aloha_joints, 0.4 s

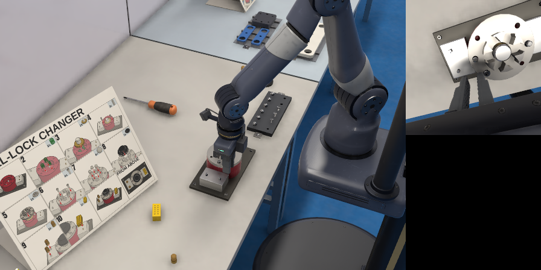R joints -42 32 105 0 44 43, 339 251 77, 0 0 -100, -1 -100 0, 16. Torso joints 535. Base. Camera 4 1190 1069, 30 -69 -66, -91 -40 0
[-0.731, 0.553, 1.831, 0.000, 0.760, 0.743, 0.14, 0.535, 0.000, 0.000, 0.000]

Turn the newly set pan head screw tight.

[-0.697, 0.568, 1.804, 0.000, 0.772, 0.709, 0.14, 0.535, 0.000, 0.000, 0.000]
